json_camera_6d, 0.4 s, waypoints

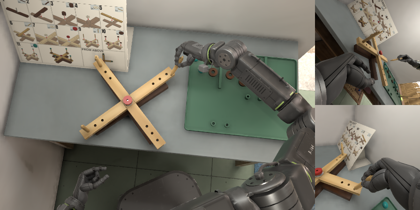R 70 -139 1020, -43 45 78, -54 -83 18, 1, tips 14 32 104, 19 40 104, 4 50 105, -9 35 47, -18 35 43. L -172 220 1000, 91 -40 9, 37 71 -61, 8, tips 12 -25 105, 13 -54 106, 6 -37 62, -8 -33 55, -18 -33 50. Base. Camera 1130, 0 -25 -97
{"right": {"position": [0.070, -0.139, 1.020], "rotation": [-0.725, 0.341, -0.598, -0.535, -0.826, 0.177], "gripper": 0.001, "thumb": [0.014, 0.032, 0.104], "index": [0.019, 0.040, 0.104], "middle": [0.004, 0.050, 0.105], "ring": [-0.009, 0.035, 0.047], "little": [-0.018, 0.035, 0.043]}, "left": {"position": [-0.172, 0.220, 1.000], "rotation": [-0.179, -0.585, -0.791, 0.369, 0.705, -0.606], "gripper": 0.008, "thumb": [0.012, -0.025, 0.105], "index": [0.013, -0.054, 0.106], "middle": [0.006, -0.037, 0.062], "ring": [-0.008, -0.033, 0.055], "little": [-0.018, -0.033, 0.050]}, "base": [0.000, 0.000, 0.000]}

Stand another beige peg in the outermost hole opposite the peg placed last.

{"right": {"position": [0.043, -0.142, 1.030], "rotation": [-0.725, 0.354, -0.591, -0.543, -0.822, 0.173], "gripper": 0.000, "thumb": [0.012, 0.041, 0.101], "index": [0.018, 0.038, 0.102], "middle": [0.004, 0.041, 0.101], "ring": [-0.009, 0.035, 0.047], "little": [-0.018, 0.034, 0.043]}, "left": {"position": [-0.172, 0.220, 0.999], "rotation": [-0.182, -0.583, -0.792, 0.368, 0.707, -0.604], "gripper": 0.008, "thumb": [0.012, -0.025, 0.105], "index": [0.012, -0.054, 0.106], "middle": [0.006, -0.037, 0.062], "ring": [-0.009, -0.033, 0.055], "little": [-0.018, -0.033, 0.050]}, "base": [0.000, 0.000, 0.001]}
